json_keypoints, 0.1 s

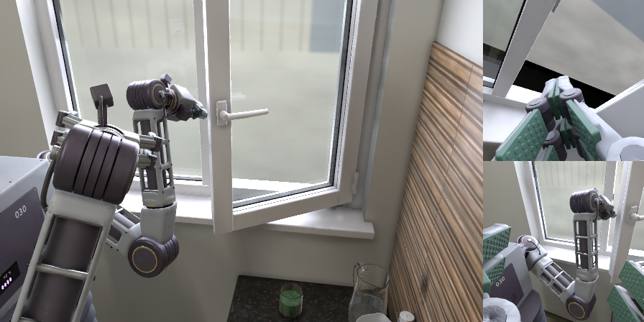R 400 -53 833, -40 89 -23, 88 30 -36, 112. L 409 472 711, 33 85 -42, 68 10 73, 0. Camera 709 -622 1077, -14 89 -43, 99 16 0
{"right": {"points": [448.0, -159.5, 861.2, 342.1, -72.8, 856.6, 458.8, -33.1, 809.7]}, "left": {"points": [369.8, 369.7, 760.8, 415.7, 472.5, 718.1, 402.1, 470.5, 703.5]}}

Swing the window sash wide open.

{"right": {"points": [445.1, -161.3, 862.0, 339.2, -74.6, 857.3, 456.0, -34.8, 810.6]}, "left": {"points": [391.2, 345.1, 760.3, 445.0, 443.0, 715.4, 430.8, 442.3, 701.3]}}
